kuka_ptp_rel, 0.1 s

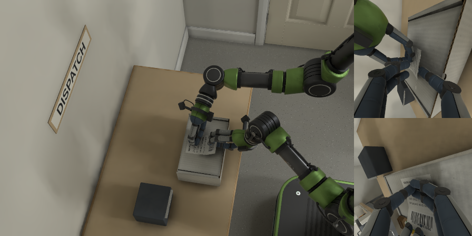R joints -4 14 74 75 -72 93, 596 -7 958, 14 56 -82, -20 -79 -57, 0, tips 0 -5 145, 12 3 145, -12 3 146. L joints -39 -3 104 -12 -85 39, 521 -7 979, 87 0 -50, -50 -1 -87, 15, tips 0 18 146, 12 -14 146, -12 -14 147. Torso joints 759. Base. Camera 371 653 2437, 18 -44 -88, -97 -21 -9

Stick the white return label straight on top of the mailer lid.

R: PTP_REL {A1 0.01, A2 0.14, A3 -0.25, A4 0.03, A5 0.02, A6 -0.09}
L: PTP_REL {A1 0.18, A2 0.14, A3 -0.06, A4 0.25, A5 -0.24, A6 -0.46}
L: GRIP(15.3)
